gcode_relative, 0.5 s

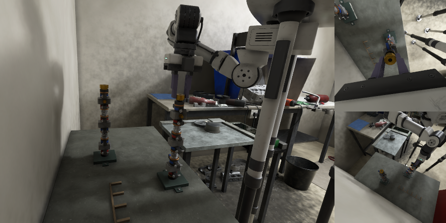R 347 341 1077, 0 0 -100, -56 -83 0, 31. Base. Camera 34 835 1167, 57 -78 -25, -79 -60 8

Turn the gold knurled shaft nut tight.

G91 G1 X-0.1 Y-0.3 Z-0.2 A-0.3 B0.2 C-0.2 S44.1
